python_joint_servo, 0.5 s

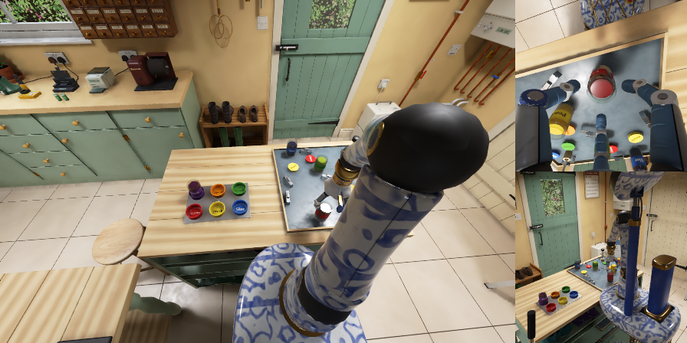R joints 24 11 -4 130 1 39 -74, 353 -156 125, 0 -1 -100, 71 71 -1, 69, tips 0 -43 146, 37 21 147, -37 21 146. Torso joints 582. Base. Head -4 50. Camera 17 145 742, 64 -5 -76, -8 -100 0
arm.servo_j([0.415, 0.193, -0.074, 2.270, 0.010, 0.679, -1.284])
arm.gripper.move(0.069)
arm.move_thumb(0.000, -0.043, 0.146)
arm.move_index(0.037, 0.021, 0.147)
arm.move_middle(-0.037, 0.021, 0.146)
torso.move(0.582)
base.move(0.000, 0.000, 0.000)
head.move(-0.077, 0.871)

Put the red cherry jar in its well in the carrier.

arm.servo_j([0.418, 0.274, -0.067, 2.294, 0.024, 0.565, -1.291])
arm.move_thumb(0.000, -0.042, 0.146)
arm.move_index(0.036, 0.021, 0.147)
arm.move_middle(-0.036, 0.021, 0.147)
